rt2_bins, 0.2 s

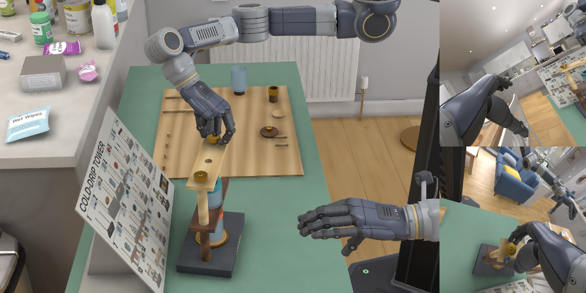R 491 -432 273, 0 -3 -100, -4 100 -3, 34, tips 15 23 124, 24 72 125, 6 71 125, -10 40 66, -22 40 59. L 711 -67 289, 26 -68 -69, -43 56 -71, 96, tips 15 12 123, 21 -106 124, 4 -106 125, -13 -107 122, -28 -104 102. Base. Camera 1501 203 1013, -72 -44 -54, -50 86 -3

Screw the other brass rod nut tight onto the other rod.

0 128 128 127 129 128 126 175 129 131 128 128 125 128 129 126 128 128 128 128 128 128 128 128 128 128 128 128 128 0 128 128 128 128 128 128 128 128 128 128 128 128 128 128 128 128 128 128
